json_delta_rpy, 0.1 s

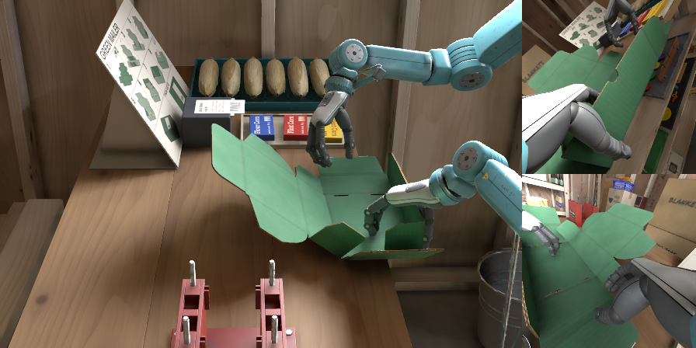R 497 -188 47, -26 38 -89, 83 56 0, 44, tips 15 18 124, 21 76 125, 4 77 125. L 405 57 11, 10 -4 -99, -89 45 -11, 80, tips 16 2 125, 21 -94 125, 4 -93 124. Base. Camera 668 1201 772, -1 -88 -48, -100 0 0

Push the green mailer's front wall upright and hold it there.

{"right": {"position": {"x": 1.4, "y": -2.1, "z": -1.3}, "rotation": {"roll": 1.2, "pitch": 0.6, "yaw": -2.4}, "grip": 0.47, "index": {"index_x": -1.0, "index_y": 0.6, "index_z": 0.0}}, "left": {"grip": 0.85}}
